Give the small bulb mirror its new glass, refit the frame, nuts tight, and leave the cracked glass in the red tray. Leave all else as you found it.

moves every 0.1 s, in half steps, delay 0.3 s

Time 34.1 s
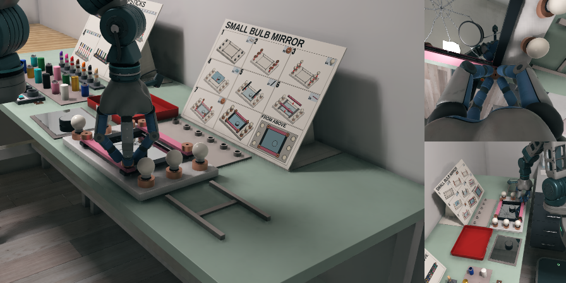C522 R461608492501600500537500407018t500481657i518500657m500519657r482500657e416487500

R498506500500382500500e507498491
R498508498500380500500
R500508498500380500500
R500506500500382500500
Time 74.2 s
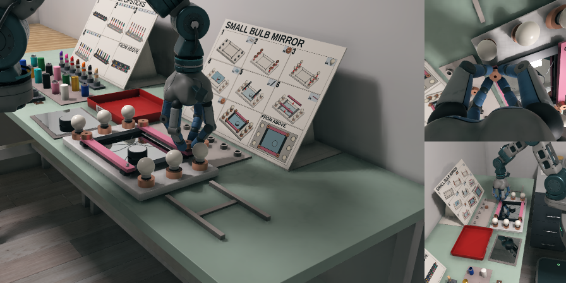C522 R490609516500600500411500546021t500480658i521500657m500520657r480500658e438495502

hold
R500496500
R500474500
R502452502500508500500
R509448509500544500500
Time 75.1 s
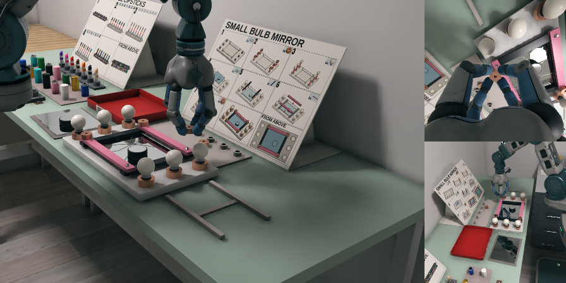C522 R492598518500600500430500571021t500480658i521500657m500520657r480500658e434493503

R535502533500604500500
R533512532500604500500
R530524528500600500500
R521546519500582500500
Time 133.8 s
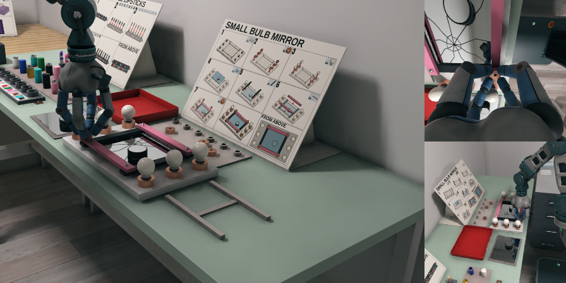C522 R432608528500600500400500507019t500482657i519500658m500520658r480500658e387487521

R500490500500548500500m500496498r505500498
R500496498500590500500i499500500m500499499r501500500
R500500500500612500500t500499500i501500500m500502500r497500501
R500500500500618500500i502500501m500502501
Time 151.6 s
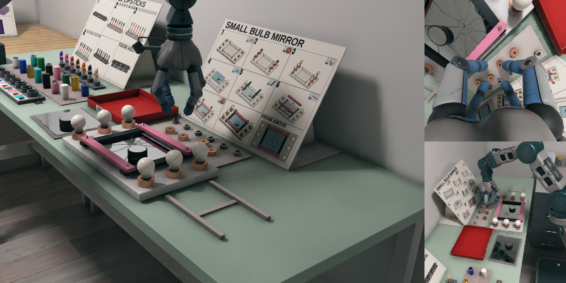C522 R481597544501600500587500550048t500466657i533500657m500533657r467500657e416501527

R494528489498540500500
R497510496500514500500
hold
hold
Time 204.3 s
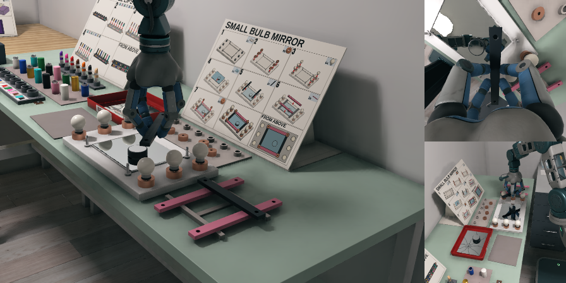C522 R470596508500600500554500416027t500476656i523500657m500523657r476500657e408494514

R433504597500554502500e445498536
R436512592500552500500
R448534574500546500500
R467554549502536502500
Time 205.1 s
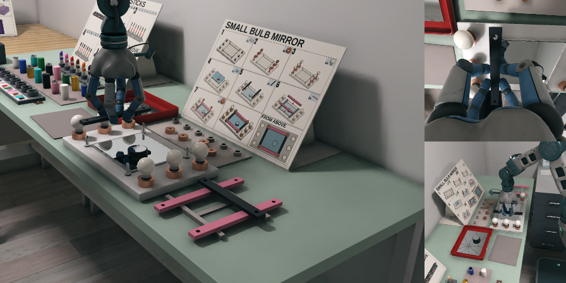C522 R447606540500600500490500400027t500476656i523500657m500522657r476500657e394494527

hold
hold
R500500498
R500502498500500498500
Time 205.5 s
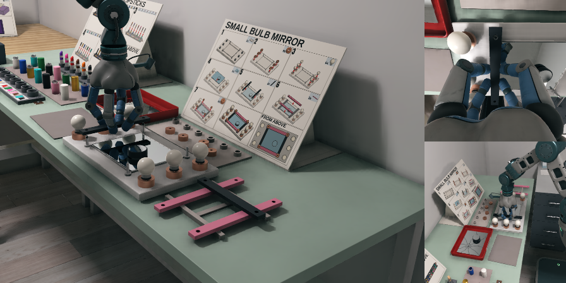C522 R447610540500600500490500400027t500476656i523500657m500522657r476500657e396495527

R500504498
R500508500
R500510500
R500510500
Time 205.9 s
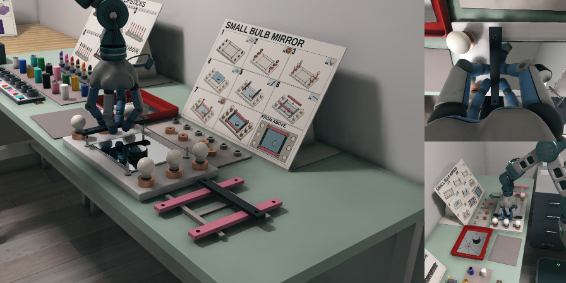C522 R447610540501600500490500400027t500476656i523500657m500522657r476500657e395495527

R500510500
R500512500
R500512500
R500510500
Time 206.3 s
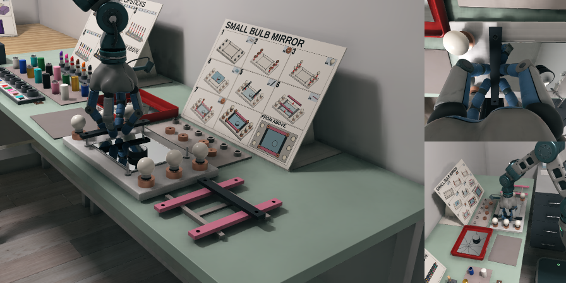C522 R447612540500600500490500400027t500476656i523500657m500522657r476500657e397496527

R500508500
Rt500513495i478499489m501479489r521499490
hold
hold
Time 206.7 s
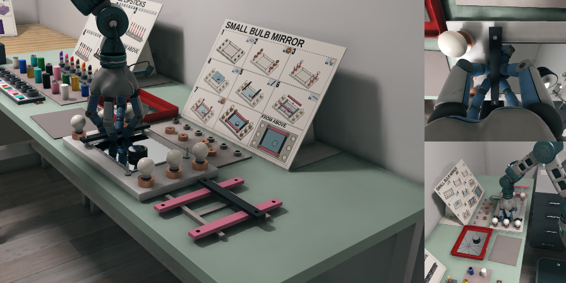C522 R447614540501600500490500400027t500476656i523500657m500522657r476500657e398497528

Rt500507497i489499495m500489495r511499495
R500504500t500500499i500500499m500500501r499500500
Rt500498500i502500500m500502500r498500500
R500498498t500496500i504500500m500504500r496500500
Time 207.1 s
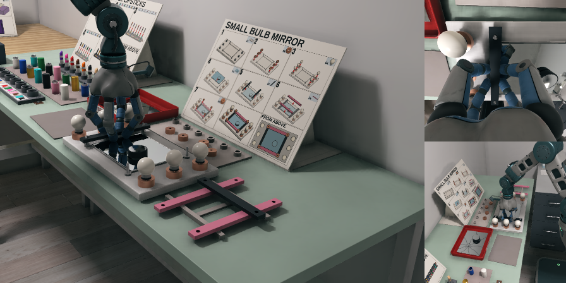C522 R447614540501600500490500400027t500476657i523500657m500522657r476500657e398497528

R500480498t500493500i508500500m500510500r493500500
R500456498500498500500t500492500i509500500m500510500r492500500
R507430493500492500500t500495500r495500500
R518416481500484500500i503500500m500503500r498500500
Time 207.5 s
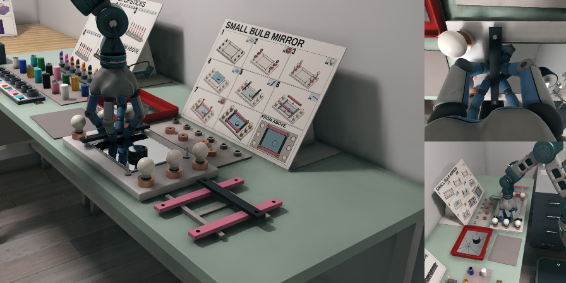C522 R447613539501600500490500400037t500471657i527500657m500527657r471500657e397496527

R542434456500470502500
R567464430500456502500r501500500
R579488416500450502500
R579496414500448500500e562522469
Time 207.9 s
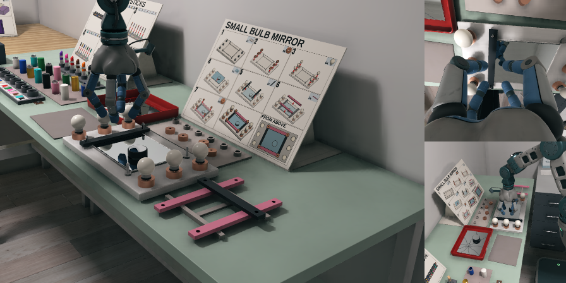C522 R451598535501600500503500400049t500466657i534500657m500534657r466500657e392491524

R577500416500448500500
R577500416500448500500
R581502416500450498500
R579500416500450498500
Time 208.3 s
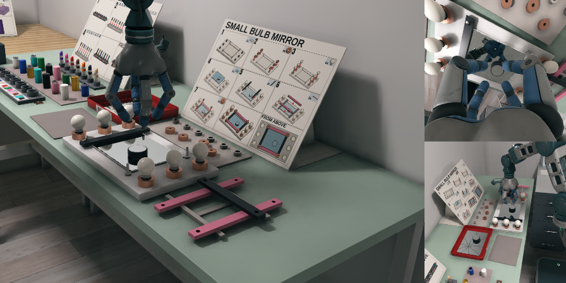C522 R468596517500600501540501409049t500466657i534500657m500534657r467500657e406495518

R577500416500448498500
R577500416500448500500
R579500416500450500500
R579500416500450498500
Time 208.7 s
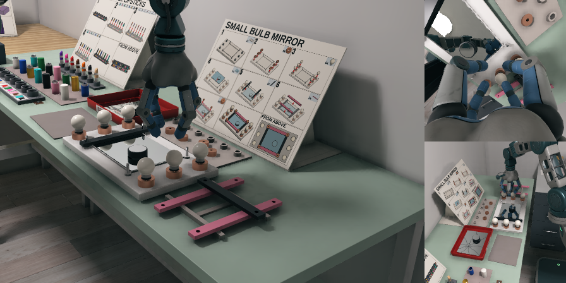C522 R485596500500600501572500430049t500466657i534500657m500534657r467500657e421500509

R577504416500448498500
R575512418500450498500
R561532433500454498500
R544550451500462498500e544548465
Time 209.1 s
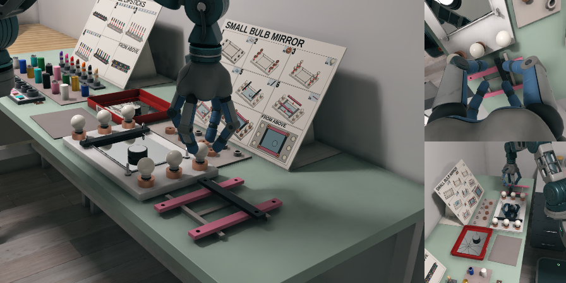C522 R503596482499600501593501462049t500466657i534500657m500534657r467500657e437506498

R523556476500478498500
R507550495
R500530502
R498510502
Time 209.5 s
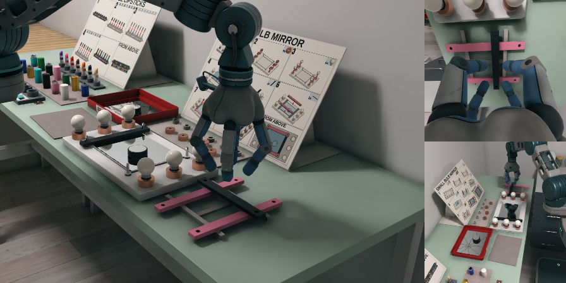C522 R513605471499600501599501488049t500466657i534500657m500534657r467500657e448516489

hold
hold
R498520500
R498540502
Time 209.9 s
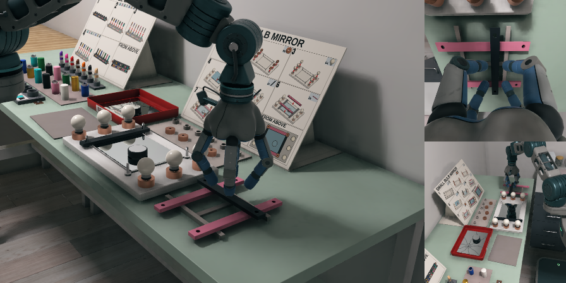C522 R513609471500600501599500489049t500466657i534500657m500534657r467500657e449517489

R498542502498498500500
R500534500
R500518500
hold
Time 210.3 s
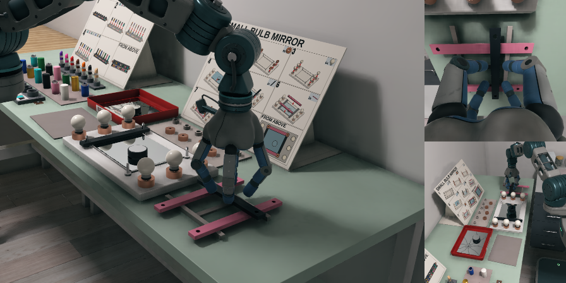C522 R513616471500600500599500489049t500466657i534500657m500534657r467500657e450520489

hold
Ri500500501
R500502500
hold
R498504500i500500501
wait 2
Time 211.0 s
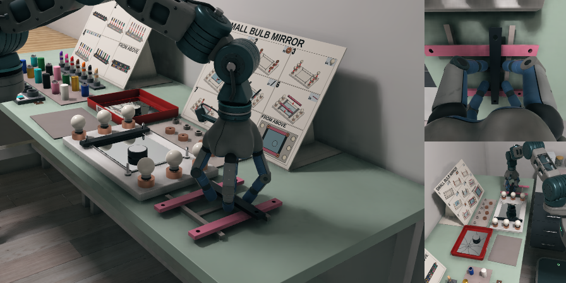C522 R513618472500600500599500489048t500466657i533500658m500534657r467500657e450521489

Rt500504500i495500500m500496500r504500500
hold
Ri495500500
Rt500504501i495500500m500496501r504500501
Ri495500500m500496501r504500501
Rt500504500i495500500m500496500r504500500
Rt500506500i495500500m500495500r506500500
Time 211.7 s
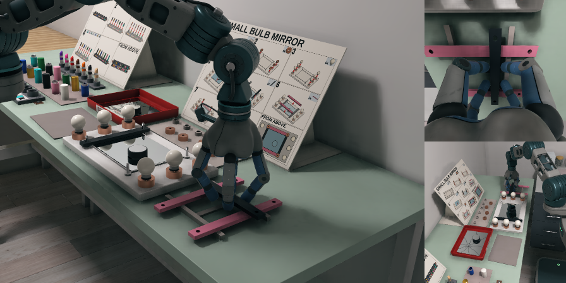C522 R513618472500600500599500490040t500471657i528500658m500530657r471500657e450521489

Rt500501500i500500499m500495500r506500500
Rt500502498i496500498m500496498r504500498
Rt500508496i487500494m500488494r512500494
Rt500514493i478500490m500480490r520500489
Rt500515493i477500489m500478489r522500488
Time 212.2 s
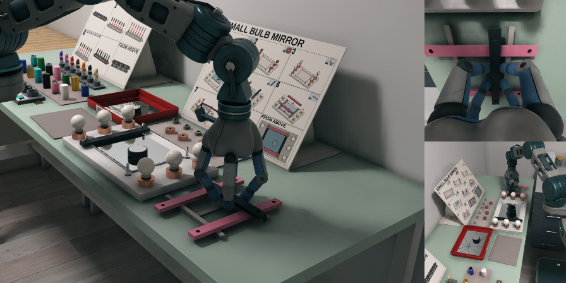C522 R513618472501600500599499490033t500474658i526500658m500526658r475500659e450521489

R500492500t500513494r521500489
R500472500
R500442500500502500500
R498414500
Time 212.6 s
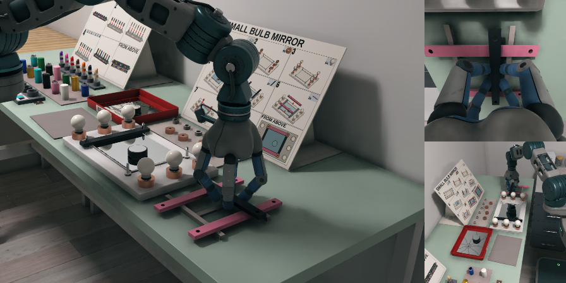C522 R513618472500600500599500489028t500476656i523500657m500524657r477500657e450521490

R482412517500522500500
R455430541500558500500
R434456564500582500500
R424480574500590502500
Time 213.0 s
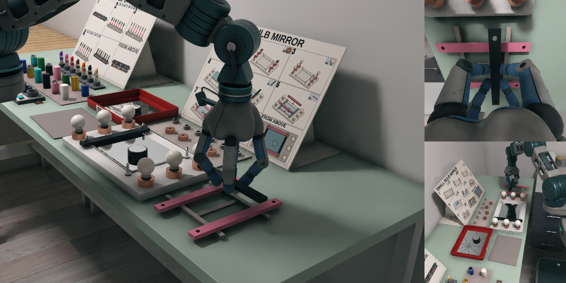C522 R512604472500600500599499487028t500476656i523500657m500524656r477500657e445513491

R420496574500592502500e431468552
R420500574500592502500e428474551
R418502576500592500500e428476549
R420510574500590500500
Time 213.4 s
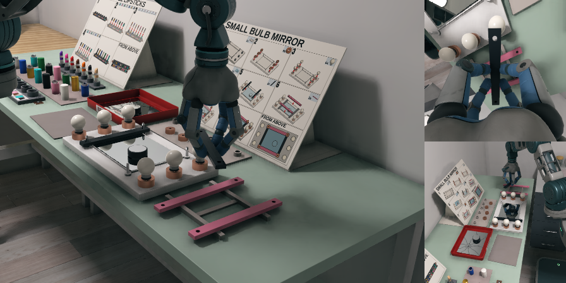C522 R498596485500600500574499433028t500476656i523500657m500524656r477500657e430503502

R432526562500582502500
R455548541500566502500
R477556522500542502500
R491550509502518500500
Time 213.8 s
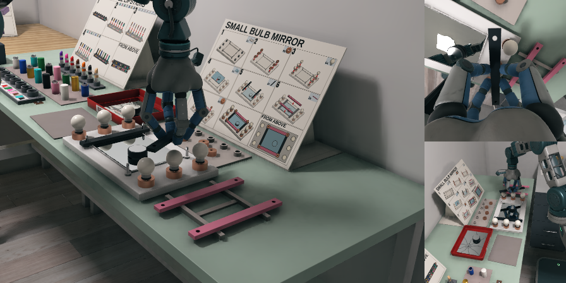C522 R480598501501600499517499401028t500476656i523500657m500524656r477500657e416499511

R498534502
R500514498500500500500
hold
hold
